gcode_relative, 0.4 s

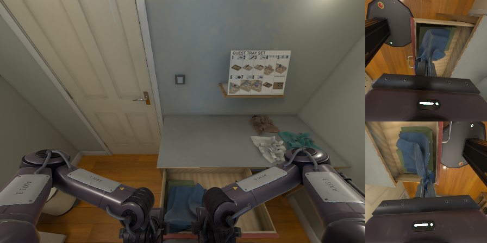R 215 -61 1003, 22 17 -96, -97 -1 -23, 6. L 214 76 1004, 22 -17 -96, 97 1 23, 4. Base. Head 0 43. Camera 138 0 1645, 73 0 -68, 0 -100 0

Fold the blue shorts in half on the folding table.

T1 G91 G1 X-21.6 Y1.4 Z-13.5 A-0.1 B0.7 C0.0 S7.0
T2 G91 G1 X-21.7 Y1.6 Z-13.7 A0.0 B0.8 C-0.1 S5.5
